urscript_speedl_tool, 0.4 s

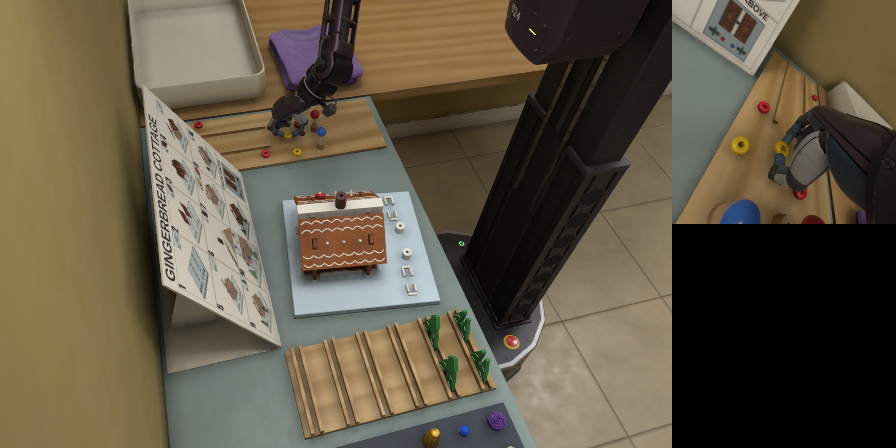R -65 881 940, 0 100 -2, -100 0 -2, 8, tips 15 25 90, 15 52 92, 6 38 54, -8 35 48, -18 35 44. Base. Camera 1750, 4 79 62, 100 -5 0

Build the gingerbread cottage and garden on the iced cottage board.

speedl(in_tool([0.121, -0.045, -0.088, 0.01, 0.35, -0.47]), a=5)
rq_move(255)
set_thumb([0.000, 0.000, 0.000])
set_index([0.000, 0.000, 0.000])
set_middle([0.000, 0.000, 0.000])
set_ring([0.000, 0.000, 0.000])
set_little([0.000, 0.000, 0.000])
set_base([0.000, 0.000, 0.000])
